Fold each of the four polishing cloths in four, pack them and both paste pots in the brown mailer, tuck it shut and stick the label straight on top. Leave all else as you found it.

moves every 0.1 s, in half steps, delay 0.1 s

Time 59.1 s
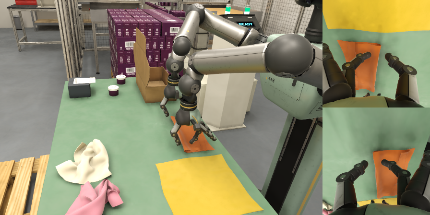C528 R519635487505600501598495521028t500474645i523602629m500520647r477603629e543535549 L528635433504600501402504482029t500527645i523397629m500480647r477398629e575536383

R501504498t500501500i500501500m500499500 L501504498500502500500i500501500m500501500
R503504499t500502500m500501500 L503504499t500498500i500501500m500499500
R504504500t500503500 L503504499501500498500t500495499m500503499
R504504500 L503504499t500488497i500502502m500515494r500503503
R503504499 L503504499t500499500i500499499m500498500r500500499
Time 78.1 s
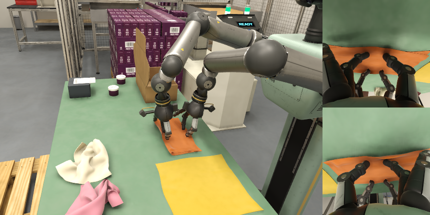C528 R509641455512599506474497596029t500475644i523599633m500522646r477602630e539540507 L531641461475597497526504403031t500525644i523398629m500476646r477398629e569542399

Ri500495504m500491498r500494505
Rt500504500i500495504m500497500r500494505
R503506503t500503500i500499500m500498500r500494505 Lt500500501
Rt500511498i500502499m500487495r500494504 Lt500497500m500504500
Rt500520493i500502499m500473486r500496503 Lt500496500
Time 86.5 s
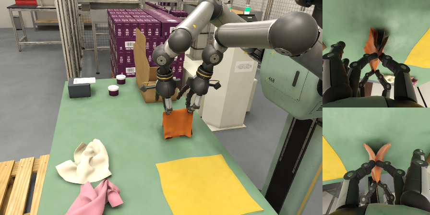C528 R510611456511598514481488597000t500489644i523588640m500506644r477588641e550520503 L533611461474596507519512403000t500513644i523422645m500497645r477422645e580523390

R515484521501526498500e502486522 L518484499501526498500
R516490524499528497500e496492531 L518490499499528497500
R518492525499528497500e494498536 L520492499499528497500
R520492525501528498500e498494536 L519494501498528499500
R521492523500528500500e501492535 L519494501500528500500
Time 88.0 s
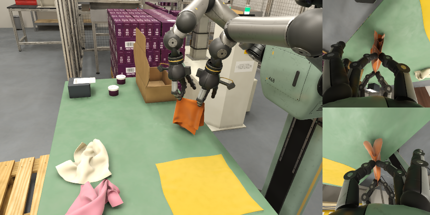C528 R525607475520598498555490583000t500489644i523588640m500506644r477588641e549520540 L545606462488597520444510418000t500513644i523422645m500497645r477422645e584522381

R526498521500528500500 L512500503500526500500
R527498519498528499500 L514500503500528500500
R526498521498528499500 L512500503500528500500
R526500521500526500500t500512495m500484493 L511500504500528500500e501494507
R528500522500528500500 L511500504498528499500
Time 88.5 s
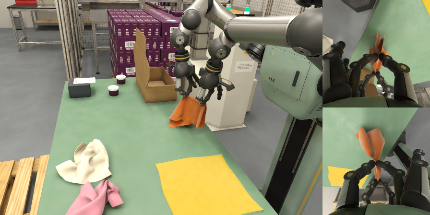C528 R531607480519598493574491567000t500489644i523588640m500506644r477588641e550523551 L547607463493597521427510433000t500513644i523422645m500497645r477422645e584521381

R529500520500528500500 L510500506498528499500
R529500520498528499500m500484492 L510502506500528500500
R529500518498526499500m500485493 L509502506500526500500
R529502518500528500500 L509502506500528500500
R529502518500528500500e517508533 L510502508500528500500
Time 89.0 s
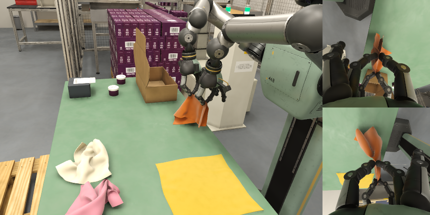C528 R538607486517598487589491546000t500489644i523588640m500505645r477588641e554527564 L549607465499598521411509454000t500513644i523422645m500497645r477422645e584520383

R528502516500526500500 L510502508499524502500
R523502512500520500500t500515493m500482490 L509502506499520502500
R515500506500512500500t500512495m500485493 L506502502500514500500
R508498501500506500500
hold
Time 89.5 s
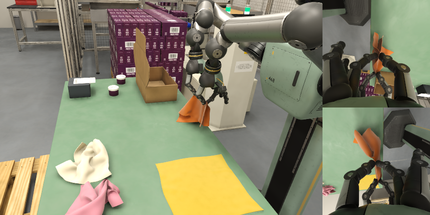C528 R544608490513598484596491526000t500489644i523588640m500505645r477588641e557529571 L551608468503598520404509474000t500513644i523422645m500497645r477422645e583520386

hold
Rt500513494 L503498499
hold
hold
hold
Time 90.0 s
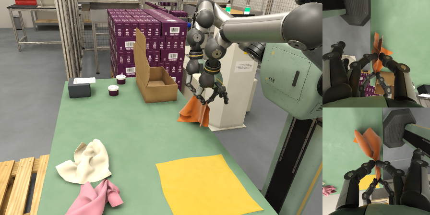C528 R544608490513598484596491526000t500489645i523588640m500505645r477588641e558529572 L551608468504598521404509474000t500513644i523422645m500497645r477422645e583520386

hold
hold
hold
hold
hold
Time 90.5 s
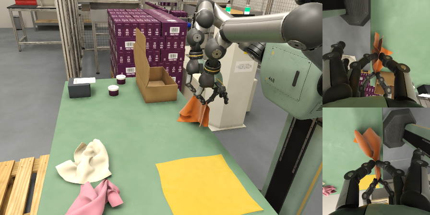C528 R544608490513598484596491526000t500489645i523588640m500505645r477588641e558529572 L551608468503598521404509474000t500513644i523422645m500497645r477422645e583520386

hold
R501496503498500499500t500511495i500501499m500486493r500501499
R499494504496500500500t500502498i500505496m500498498r500504497
R498494506496500500500t500486500i500507495m500516501r500512491
R498494506496500499500t500478500i500510493m500526502
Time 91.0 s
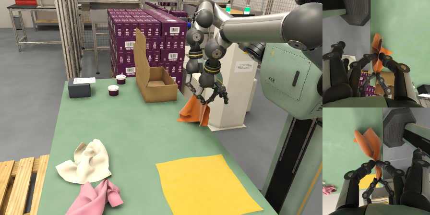C528 R544608490513597482596492526000t500489644i523590639m500506645r477588641e559530574 L551608468503598521404509474000t500514644i523422645m500497645r477422645e583520386

R499494504496502499500t500478501i500510492m500525502r500510492
R499494504496502499500t500486500m500515501 L501496496
R496494505494500500500r500505496 L501486492501500503500
R493492508489500500500i500504496 L500474485505500504500
R487490510485500500500 L497458475509500506500
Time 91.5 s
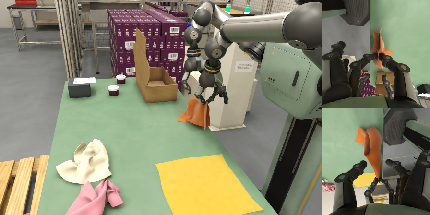C528 R543607492515596478596491526046t500467645i523599632m500531647r477599632e560532577 L551607467503598521404508474000t500514644i523422645m500497645r477422645e584519386

R482490508480502501500 L496448468509500504500
R479492504477502499500i500503498 L492442467511500504500e534482458
R480494501477502497500 L487444467510500506500
R477496497479502498500i500503497 L486444464510500506500
R476498490478500500500 L486444466510498506500
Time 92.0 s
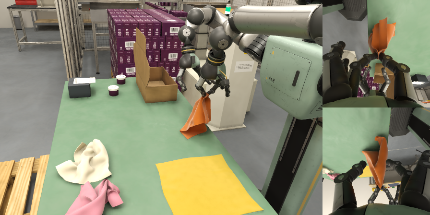C528 R537605493515589458597495526047t500467645i523601630m500531647r477602629e566542587 L547592458497595530403505475000t500513644i523422645m500497645r477422645e594515371

R477500482477500497500 L484446465512500507500
R477502476477502497500 L482446465512500507500
R478502470479502498500 L479448466512500507500
R479502466481500499500 L478448468510500506500
R481502462482500497500 L475448466512500507500
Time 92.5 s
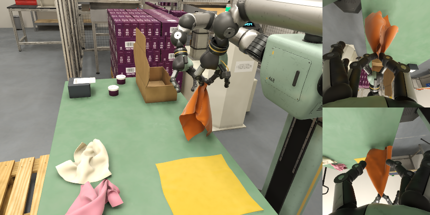C528 R530605487517579441597498526047t500466645i523603629m500531647r477602629e565548589 L542578449491591541403502475000t500514644i523422645m500497645r477422645e602515362

R483504463484500498500 L477452467513500505500
R487504469487500499500 L481460473509500504500
R492502477491502501500 L486472481505498504500
R498500488494502500500 L494484489503500503500
L501494496502500501500
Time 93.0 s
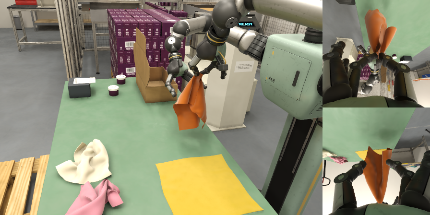C528 R525606479518572433597500526047t500466645i523603629m500531647r477602629e563550587 L536568443488587548403500474000t500514644i523422645m500497645r477422645e605515359

hold
hold
R503498499
hold
L503498499
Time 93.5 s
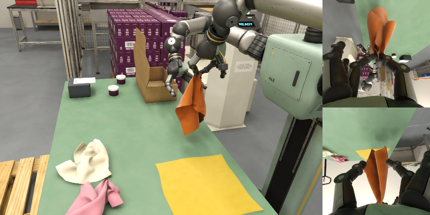C528 R525606478518571431597500526047t500466645i523603629m500531647r477602629e563550587 L536567443487587548403500474000t500514644i523422645m500497645r477422645e605515358

hold
hold
hold
hold
hold
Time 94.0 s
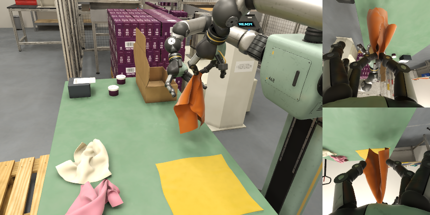C528 R525606479518571431597500526047t500466645i523603629m500531647r477602629e563550587 L535567443487587548403500474000t500514644i523422645m500497645r477422645e605515358

hold
hold
hold
hold
hold
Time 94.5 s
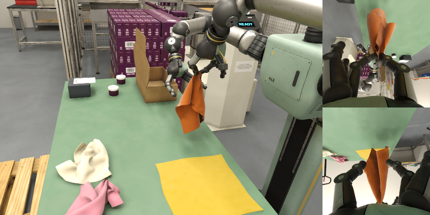C528 R525606479518571431597500526047t500466645i523603629m500531647r477602629e563550587 L535567443487587548403500474000t500514644i523422645m500497645r477422645e605515358

hold
hold
hold
hold
hold
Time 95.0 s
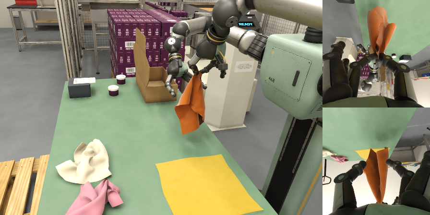C528 R525606479518571431597500526047t500466645i523603629m500531647r477602629e563550587 L535567443487587548403500474000t500514644i523422645m500497645r477422645e605515358

hold
hold
hold
hold
hold
